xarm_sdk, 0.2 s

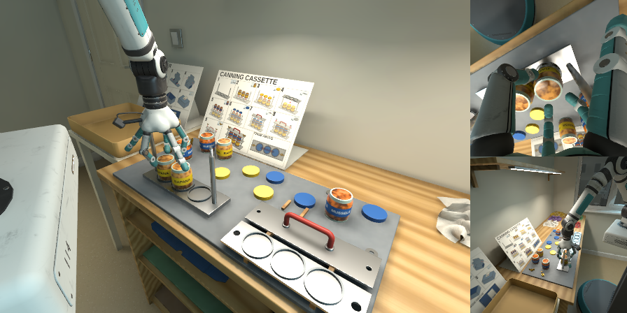R 348 387 918, 1 0 -100, 86 51 0, 65, tips 0 -40 146, 112 -36 130, 24 33 146, -24 33 147, -109 -36 133. Base. Camera 227 -247 1252, 43 76 -48, 87 -49 -1
arm.set_servo_cartesian([347.9, 386.8, 918.3, 179.7, 0.2, 120.4])
arm.set_gripper_position(348)
arm.move_thumb(0.0, -40.4, 146.4)
arm.move_index(111.6, -36.4, 130.3)
arm.move_middle(23.7, 32.6, 146.4)
arm.move_ring(-23.9, 32.6, 146.5)
arm.move_little(-109.0, -35.7, 132.6)
base.move(0.0, 0.0, 0.0)

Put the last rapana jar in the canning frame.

arm.set_servo_cartesian([357.5, 388.5, 950.3, 179.8, 0.2, 120.4])
arm.set_gripper_position(349)
arm.move_thumb(0.0, -40.5, 146.4)
arm.move_index(112.8, -36.4, 129.2)
arm.move_middle(23.9, 32.7, 146.2)
arm.move_ring(-23.9, 32.8, 146.5)
arm.move_little(-111.9, -36.7, 129.5)
